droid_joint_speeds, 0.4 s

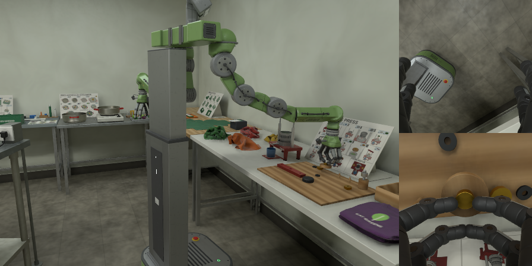R joints 28 36 21 32 145 109 41, 579 -465 62, 0 0 -100, 25 97 0, 15, tips 19 -15 131, 18 15 131, -18 6 131, -18 -6 131. L joints 100 -10 75 52 110 160 -134, 5 617 202, 0 0 -100, 81 59 0, 126, tips 18 74 147, 18 -74 147, -18 -74 147, -18 74 147. Torso joints 763. Base. Camera -751 -1316 530, 52 82 -22, 85 -53 1

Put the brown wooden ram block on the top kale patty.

[-0.36, -0.39, 0.69, 0.17, -0.40, 0.70, -0.75, 1.00, 0.000, 0.000, 0.000, 0.000, 0.000, 0.000, 0.000, 0.000, 0.000, 0.000, 0.000, 0.000, 0.00, -0.01, 0.01, 0.00, 0.00, 0.00, 0.00, 0.00, 0.000, 0.000, 0.000, 0.000, 0.000, 0.000, 0.000, 0.000, 0.000, 0.000, 0.000, 0.000, 0.000, 0.000, 0.000, 0.000]
